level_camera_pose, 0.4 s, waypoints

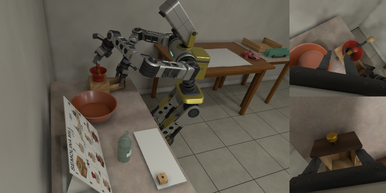R -99 802 1311, -26 96 -12, 41 0 -91, 91. L -223 572 1154, -49 84 22, 41 0 91, 37. Base. Camera 856, 7 57 82, 99 -12 0
R475700578474596488541500409091 L444643539451584522541500591037 B500500500

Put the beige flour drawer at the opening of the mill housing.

R474702576467594487536500407081 L444643539451584523542500591037
